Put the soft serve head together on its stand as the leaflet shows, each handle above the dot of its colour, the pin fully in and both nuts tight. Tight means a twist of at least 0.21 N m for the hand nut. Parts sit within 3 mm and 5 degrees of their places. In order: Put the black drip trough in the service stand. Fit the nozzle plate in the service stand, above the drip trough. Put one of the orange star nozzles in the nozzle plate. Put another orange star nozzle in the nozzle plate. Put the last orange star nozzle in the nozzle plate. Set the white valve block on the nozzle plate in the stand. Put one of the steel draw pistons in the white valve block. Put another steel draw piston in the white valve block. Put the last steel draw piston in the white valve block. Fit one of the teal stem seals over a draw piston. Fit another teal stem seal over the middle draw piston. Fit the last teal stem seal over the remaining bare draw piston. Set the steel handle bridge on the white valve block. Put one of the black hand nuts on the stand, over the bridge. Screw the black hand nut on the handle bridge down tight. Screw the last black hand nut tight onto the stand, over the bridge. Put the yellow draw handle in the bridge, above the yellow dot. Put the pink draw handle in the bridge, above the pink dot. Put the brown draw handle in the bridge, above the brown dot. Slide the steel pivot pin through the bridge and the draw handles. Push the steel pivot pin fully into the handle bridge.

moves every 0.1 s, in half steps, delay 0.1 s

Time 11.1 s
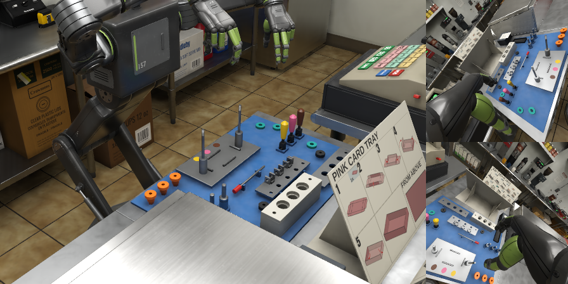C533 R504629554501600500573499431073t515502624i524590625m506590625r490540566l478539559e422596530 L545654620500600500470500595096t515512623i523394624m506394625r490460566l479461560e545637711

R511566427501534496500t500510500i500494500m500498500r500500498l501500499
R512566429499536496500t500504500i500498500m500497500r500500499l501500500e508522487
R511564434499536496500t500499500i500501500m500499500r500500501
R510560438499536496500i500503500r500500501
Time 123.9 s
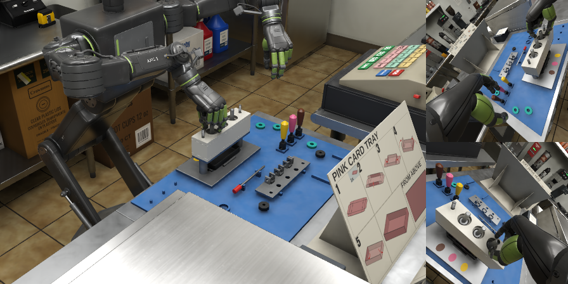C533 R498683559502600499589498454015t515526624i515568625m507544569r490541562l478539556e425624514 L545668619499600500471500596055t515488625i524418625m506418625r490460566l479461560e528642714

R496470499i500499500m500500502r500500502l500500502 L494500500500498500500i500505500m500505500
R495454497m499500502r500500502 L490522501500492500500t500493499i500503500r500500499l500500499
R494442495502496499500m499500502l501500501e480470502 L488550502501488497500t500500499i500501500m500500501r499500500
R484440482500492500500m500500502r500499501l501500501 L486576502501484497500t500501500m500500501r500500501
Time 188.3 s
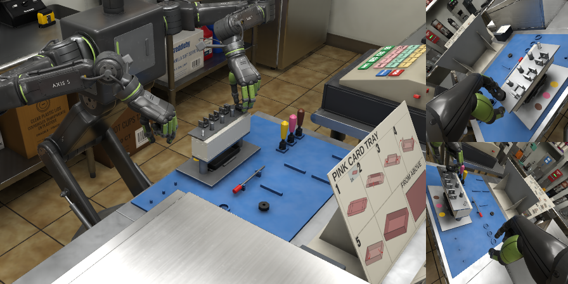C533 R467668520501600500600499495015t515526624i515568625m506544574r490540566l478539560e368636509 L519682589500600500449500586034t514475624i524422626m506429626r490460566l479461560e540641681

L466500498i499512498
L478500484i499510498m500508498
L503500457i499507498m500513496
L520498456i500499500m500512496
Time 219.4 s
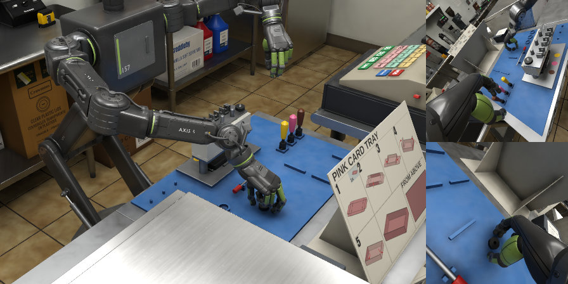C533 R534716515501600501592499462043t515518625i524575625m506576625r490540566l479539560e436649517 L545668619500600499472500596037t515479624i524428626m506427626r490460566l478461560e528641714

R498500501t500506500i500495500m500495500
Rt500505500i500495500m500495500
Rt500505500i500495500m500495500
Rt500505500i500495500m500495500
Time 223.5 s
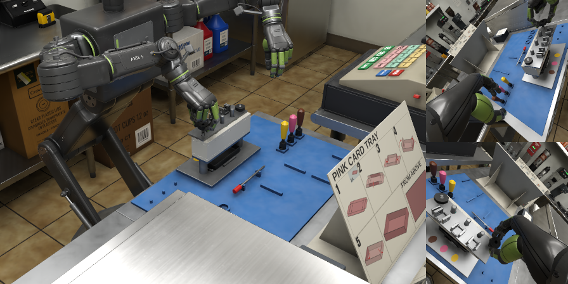C533 R491677552501600500589499454022t515529624i524565625m506566625r490543556l478542551e414624510 L545668619500600499472500596037t515479624i524428626m506427626r490460566l478461560e528641714

R499500496
R501500497
R502500499
R499498504
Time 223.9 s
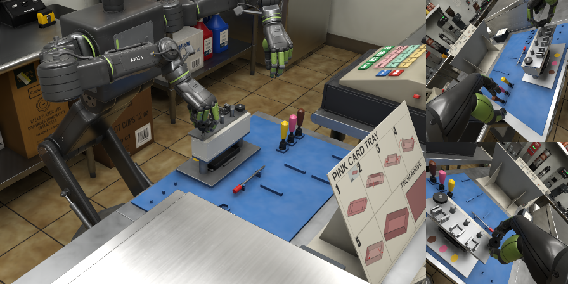C533 R492678552501600500589500454022t515529624i524565625m506566625r490543556l478542551e414624510 L545668619500600499472500596037t515479624i524428626m506427626r490460566l478461560e528641714

R497500505
R496502501
R496506499
R496508499
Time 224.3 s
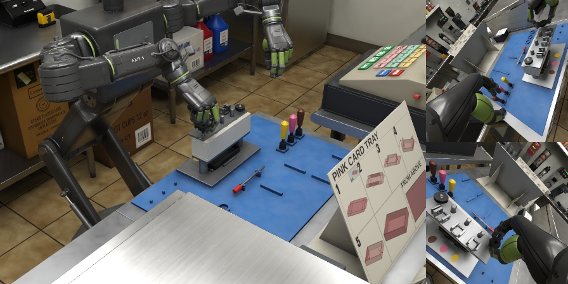C533 R492678552501600500589499454022t515529624i524565625m506566625r490543556l478542551e414624510 L545668619500600499472500596037t515479624i524428626m506427626r490460566l478461560e528641714

R497508499
R497508499
R497506499
hold
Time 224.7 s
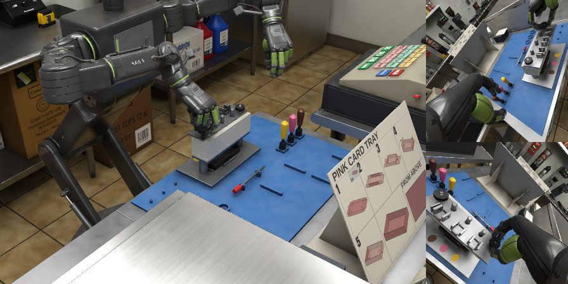C533 R492681552501600500589500454022t515529624i524565625m506566625r490543556l478542551e414625509 L545668619500600499472500596037t515479624i524428626m506427626r490460566l478461560e528641714

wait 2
Rt500507498i499496499m500496498
Rt501500500i500499500m500499500
Rt500498500i500502500m500502500
Rt500497500i500503500m500503500
hold
Rt500499500
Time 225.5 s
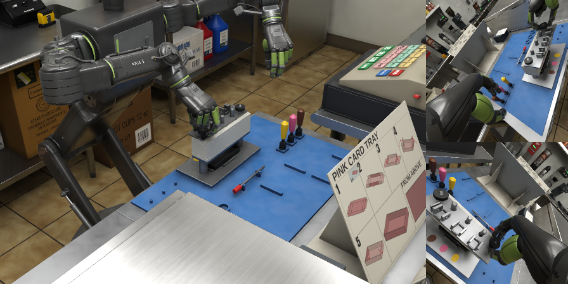C533 R492681552501600500589499454027t515526624i524567625m506568625r490543556l478542551e414626509 L545668619500600499472500596037t515479624i524428626m506427626r490460566l478461560e528641714

R506498498500502500500i500501500r500498504l501498502
R522500497500506500500r500499503l500499503
R532500501500506500500r501497504l501498505e533492513
R535498506r500498503
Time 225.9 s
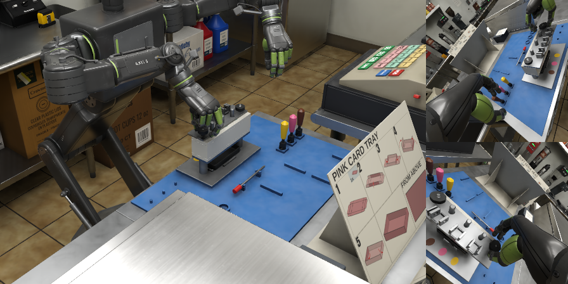C533 R495681552500600500588500452035t514519625i524569625m506569625r490542559l478541554e417626510 L545668619500600499472501596037t515479624i524428626m506427626r490460566l478461560e528641714

R513498515t502509499r500499503
R469498528t500511498l500500501
R448498522t499508499l500500501
R458498498t499501500r500500502l500500501
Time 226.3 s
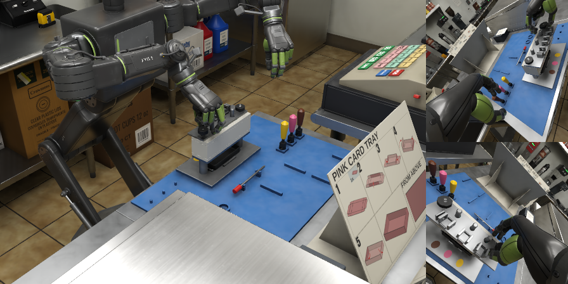C533 R494681556500600500587500451028t516526624i524569625m506569625r490540562l478539557e421624512 L545669619500600499472500596037t515479624i524428626m506427626r490460566l478461560e528641714

R473498481t500498501l500500501
R478500476r500500502
R476502478m499490498
R473502481501502502500m499490498
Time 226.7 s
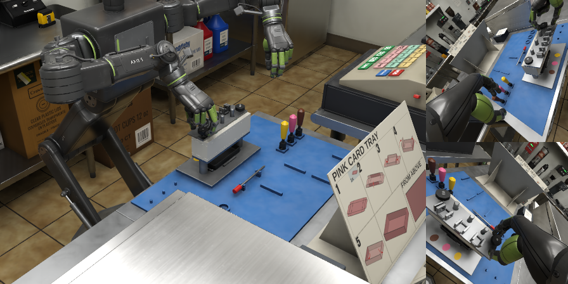C533 R490681553501600500587499451034t515525625i525573626m507575626r490540564l478539558e414625509 L545668619500600499472500596037t515479624i524428626m506427626r490460566l478461560e528641714

R490502476i498493499m499491498e482500495
R526502463i497489499
R539500471i498490498m500501500
R527500500i500498500m501504501r500500501l501500501
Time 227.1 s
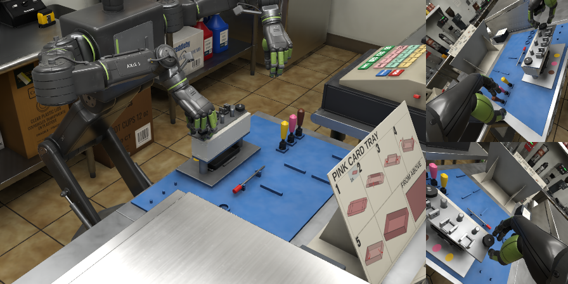C533 R491681547500600500587500450027t515524625i523568625m505565624r490540565l478539558e411626508 L544668619500600499472501596037t515479624i524428626m506427626r490460566l478461560e528641714

R515498522i501502501
R514498531
R520496530t506505499i500501500m500501500
R530496522t509508499
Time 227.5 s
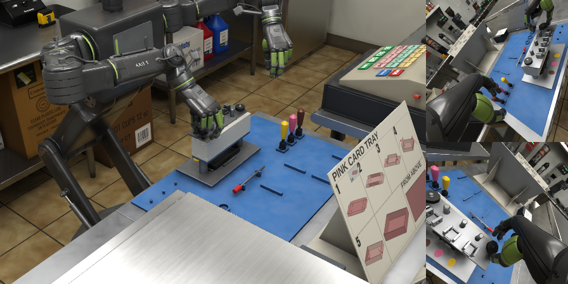C533 R495681550500600500587500451037t508517625i524569626m506569625r490540565l479539559e416626510 L544668618500600500472500596037t515479624i524428626m506427626r490460566l478461560e528641714

R513496523t510513499e524492511
R472498532t507516498e498488501
R448500522t502510498e482492495
R458498498t500501500
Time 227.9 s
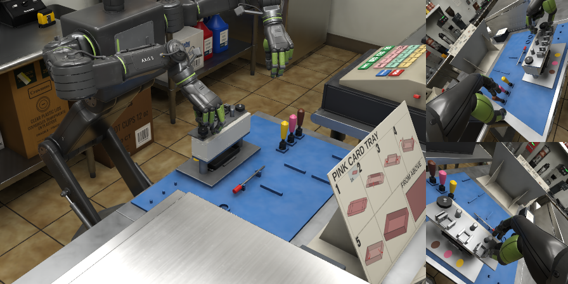C533 R494681556500600500587500451026t517528623i524569625m506569625r490540565l479539559e421624512 L545669619500600499472500596037t515479624i524428626m506427626r490460566l478461560e528641714

R473498481t498497501
R478500476t497495501m499493498
R476500478m499491498
R473502481m499490498
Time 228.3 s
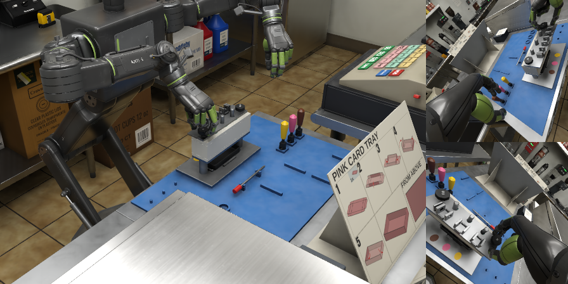C533 R490681553501600500587499451033t516526624i525574626m506574626r490540565l479539559e415624509 L545668619500600499472500596037t515479624i524428626m506427626r490460566l478461560e528641714

R490502476i498493499m500492498
R526500463i498489498
R541500470i498489498m500501500
R527500500i500498499m500503501
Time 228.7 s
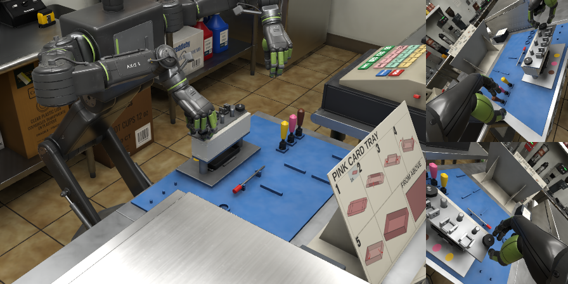C533 R491681547500600500587500450027t515525624i523568625m506565624r490540565l479539559e411626508 L544668619500600499472501596037t515479624i524428626m506427626r490460566l478461560e528641714

R513498523i500502500m500504501
R512498532i501503501e531490511
R520498531t507504500e536488514
R532496523t510507500
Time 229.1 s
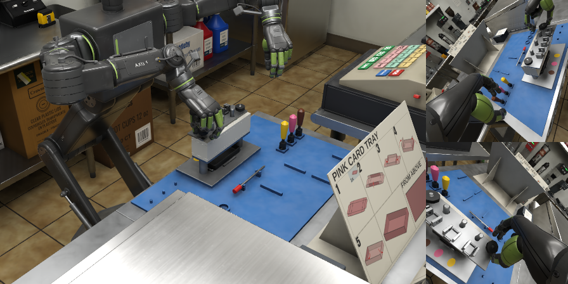C533 R495681550500600500587500451037t508517624i524569625m506569625r490540565l479539559e416625510 L544668618500600500472500596037t515479624i524428626m506427626r490460566l478461560e528641714

R515496522t510512500
R472498530t506515499
R446498523t501507499
R456498499t500501500
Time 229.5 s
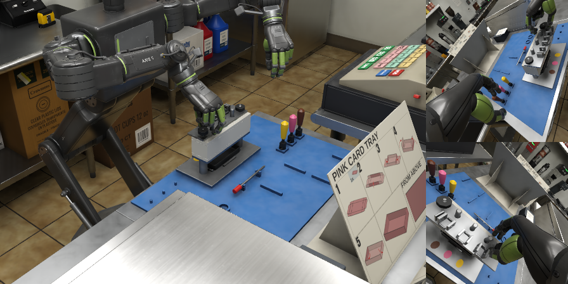C533 R494681556500600500587500451026t517528624i524569625m506570625r490540565l479539559e421624512 L546669619500600499472500596037t515479624i524428626m506427626r490460566l478461560e528641714

R473498481t498498500m500498500
R478500476t497496500m499493498
R476500478m499490498
R473502481m499490497
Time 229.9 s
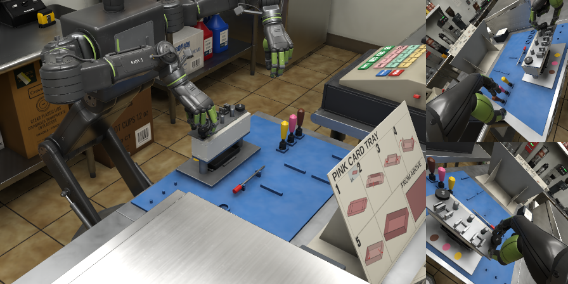C533 R489681553501600500587499451034t516526624i525574626m506574626r490540565l479539559e415625509 L545668619500600499472501596037t515479624i524428626m506427626r490460566l478461560e528641714

R492502475i498492499m500492498e482500495
R526500463i497488498
R539498463i498489498m500501501
R523500480i500498499m500503501
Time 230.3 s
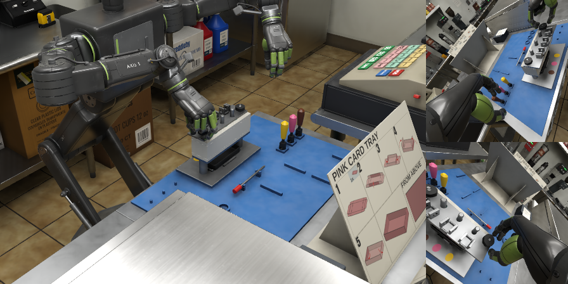C533 R491681546500600500587500451027t515525624i523568625m506565624r490540565l479539559e411626508 L544668619500600499472501596037t515479624i524428626m506427626r490460566l478461560e528641714

Ri500502501m500503501
Ri500503501m500502500
hold
Rm500501500
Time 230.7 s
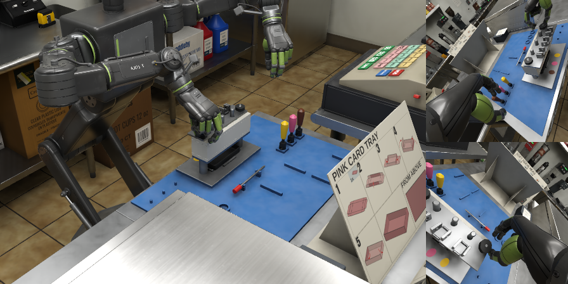C533 R493681545500600500587500451029t515524624i523568625m506569625r490540565l479539559e412626508 L545668619500600499472500596037t515479624i524428626m506427626r490460566l478461560e528641714

R499498503
R500498515t501500501
R504498526
R508498533
R514498533t506501500
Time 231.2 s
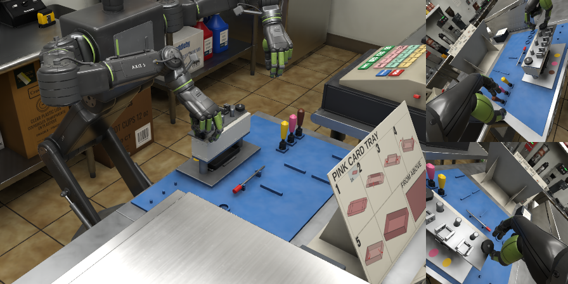C533 R494681547500600500587500451031t510523624i523569625m506569625r490540565l479539559e414626509 L545668619500600500472500596037t515479624i524428626m506427626r490460566l478461560e528641714

R525498528t510504500
R530498522t512508500e533492513
R496498526t510514499e513490507
R454500529t504513498e489494497
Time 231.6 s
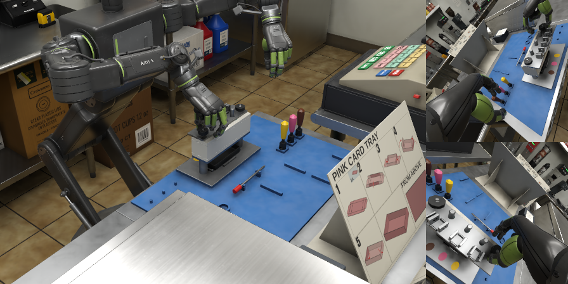C533 R498681553500600500587500451037t516517625i523569625m506569625r490540565l479539559e421625511 L545668619500600499472501596037t515479624i524428626m506427626r490460566l478461560e528641714

R449498512t500503499e474498491
R465496490t499498500e469500489
R476500478t497496501m500496499
R478502476t497497500m499491498
